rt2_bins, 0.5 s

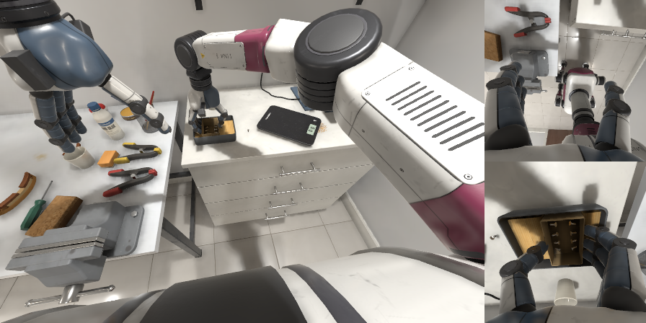R 719 34 47, 3 0 -100, 1 100 1, 55, tips 0 -37 145, 23 35 146, 0 35 146, -23 35 146. L 489 168 240, 0 0 -100, 0 -100 0, 126, tips 0 76 145, 23 -74 147, 0 -74 147, -23 -74 147. Camera 246 -12 427, 60 -9 -79, -15 -99 0

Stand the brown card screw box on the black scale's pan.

0 128 128 137 128 119 128 174 128 128 128 128 128 128 128 128 128 128 128 128 128 128 128 128 128 128 0 128 128 128 128 128 128 128 128 128 128 128 128
